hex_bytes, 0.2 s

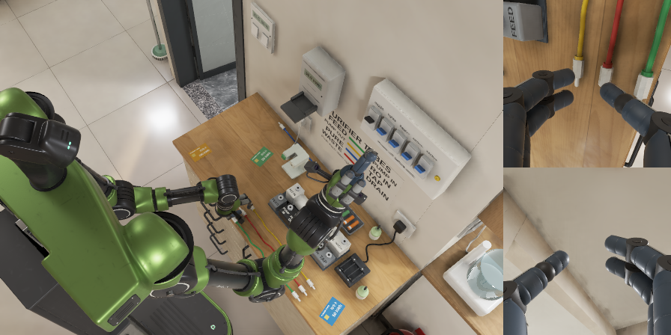R 177 698 384, 9 -97 -20, -60 11 -79, 34, tips 0 -26 145, 12 25 147, -12 25 147. L -56 1597 715, 42 86 30, -70 52 -50, 24, tips 0 21 145, 12 -20 147, -12 -20 147. Base. Camera 2511, -1 87 49, 100 1 0

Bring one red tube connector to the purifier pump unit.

800800800800800800BB7800800800800800800800800800805819846659811819CE3800800800800800800800800800800800800
